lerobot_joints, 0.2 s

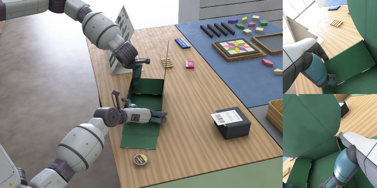R joints 27 28 -30 107 5 -42 115, 726 -78 57, 50 78 -38, 76 -61 -24, 119, tips 28 -43 132, 30 158 133, 6 157 134. L joints 104 25 -114 88 60 -86 132, 767 117 66, 0 -5 -100, -50 -86 4, 21, tips 22 -29 153, 22 -87 154, 9 -55 93. Torso joints 523. Base. Camera 301 -1141 941, 29 76 -58, 92 -38 -4
{"right_j1.pos": 27.1, "right_j2.pos": 27.9, "right_j3.pos": -30.1, "right_j4.pos": 107.3, "right_j5.pos": 4.6, "right_j6.pos": -41.6, "right_j7.pos": 115.4, "right_grip.pos": 100, "right_thumb_x.pos": 28.3, "right_thumb_y.pos": -42.7, "right_thumb_z.pos": 131.7, "right_index_x.pos": 30.0, "right_index_y.pos": 157.9, "right_index_z.pos": 132.5, "right_middle_x.pos": 5.5, "right_middle_y.pos": 157.0, "right_middle_z.pos": 134.3, "left_j1.pos": 103.9, "left_j2.pos": 24.8, "left_j3.pos": -113.9, "left_j4.pos": 88.0, "left_j5.pos": 59.7, "left_j6.pos": -85.8, "left_j7.pos": 131.9, "left_grip.pos": 18, "left_thumb_x.pos": 21.7, "left_thumb_y.pos": -29.4, "left_thumb_z.pos": 153.1, "left_index_x.pos": 22.3, "left_index_y.pos": -87.3, "left_index_z.pos": 154.4, "left_middle_x.pos": 8.9, "left_middle_y.pos": -54.6, "left_middle_z.pos": 92.7, "t1.pos": 523.1, "forward.pos": 0.0, "left.pos": 0.0, "turn_left.pos": 0.0}

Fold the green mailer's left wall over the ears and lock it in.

{"right_j1.pos": 25.9, "right_j2.pos": 26.6, "right_j3.pos": -29.4, "right_j4.pos": 106.4, "right_j5.pos": 1.6, "right_j6.pos": -39.2, "right_j7.pos": 115.9, "right_grip.pos": 100, "right_thumb_x.pos": 21.5, "right_thumb_y.pos": -41.3, "right_thumb_z.pos": 132.3, "right_index_x.pos": 29.8, "right_index_y.pos": 156.3, "right_index_z.pos": 133.3, "right_middle_x.pos": 5.5, "right_middle_y.pos": 156.8, "right_middle_z.pos": 134.5, "left_j1.pos": 103.9, "left_j2.pos": 24.5, "left_j3.pos": -114.0, "left_j4.pos": 87.8, "left_j5.pos": 59.4, "left_j6.pos": -86.0, "left_j7.pos": 132.0, "left_grip.pos": 16, "left_thumb_x.pos": 22.0, "left_thumb_y.pos": -29.7, "left_thumb_z.pos": 153.1, "left_index_x.pos": 22.3, "left_index_y.pos": -84.8, "left_index_z.pos": 154.9, "left_middle_x.pos": 8.3, "left_middle_y.pos": -54.3, "left_middle_z.pos": 93.1, "t1.pos": 522.3, "forward.pos": 0.0, "left.pos": 0.0, "turn_left.pos": 0.0}
